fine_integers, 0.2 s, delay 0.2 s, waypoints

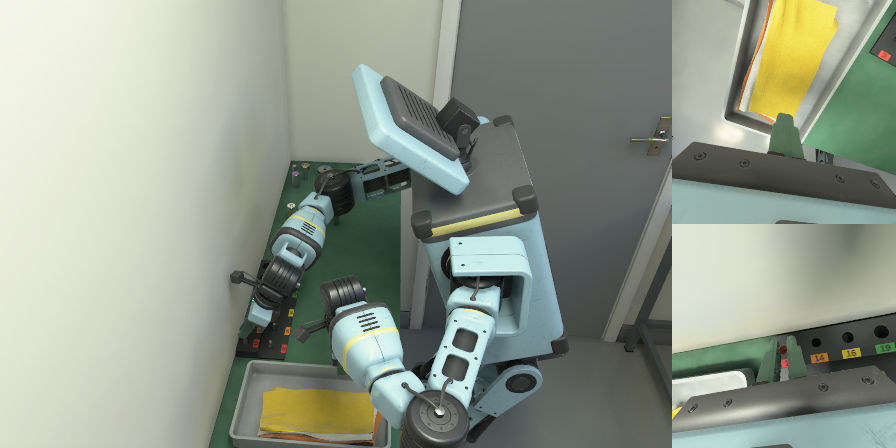R 554 147 69, 49 3 -87, 3 -100 -2, 11. L 304 309 152, 0 0 -100, 17 -99 0, 0. Base. Camera 244 1122 1148, 7 -79 -60, -100 -9 0
55438,14680,6866,-30157,-316,-7893,1059,30427,30927,15238,31299,2603,-2,0,0,0,0

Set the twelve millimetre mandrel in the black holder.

55453,14667,6003,-30232,-119,-7936,0,30423,30926,15236,31296,2636,-35,0,20,-23,4
